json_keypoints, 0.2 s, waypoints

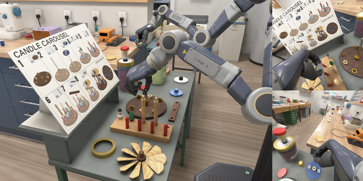R 632 -315 997, 6 44 -89, 100 -8 2, 0, tips 15 41 124, 23 50 125, 6 50 125, -10 40 61, -21 40 55. L 513 230 993, 0 -14 -99, -100 -4 0, 19, tips 15 -30 124, 24 -64 125, 6 -64 125, -10 -40 66, -22 -39 59. Base. Camera 350 927 1380, 22 -85 -47, -97 -23 -2
{"right": {"points": [625.8, -367.9, 1103.9, 622.5, -313.8, 996.3, 642.4, -315.4, 996.8], "thumb": [14.9, 41.0, 124.0], "index": [23.3, 50.2, 125.3], "middle": [6.0, 49.8, 125.2], "ring": [-9.5, 40.3, 60.6], "little": [-21.1, 39.7, 54.8]}, "left": {"points": [511.9, 246.3, 1112.1, 493.1, 229.2, 993.3, 531.9, 230.6, 993.2], "thumb": [14.9, -30.2, 124.4], "index": [23.6, -63.9, 125.1], "middle": [6.1, -64.1, 125.2], "ring": [-9.8, -40.2, 65.6], "little": [-21.7, -39.4, 59.5]}, "base": [0.0, 0.0, 0.000]}

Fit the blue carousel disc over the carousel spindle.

{"right": {"points": [621.7, -370.4, 1063.4, 614.1, -314.0, 955.9, 653.1, -321.5, 956.5], "thumb": [14.9, 24.4, 124.5], "index": [24.4, 64.4, 126.3], "middle": [6.5, 68.6, 125.7], "ring": [-9.5, 39.3, 63.1], "little": [-21.1, 39.7, 57.4]}, "left": {"points": [512.0, 246.3, 1112.0, 493.1, 229.2, 993.1, 532.1, 230.6, 993.1], "thumb": [14.9, -30.3, 124.4], "index": [23.7, -64.0, 125.1], "middle": [6.2, -64.2, 125.2], "ring": [-9.8, -40.0, 65.5], "little": [-21.6, -39.5, 59.6]}, "base": [0.1, -0.1, 0.000]}
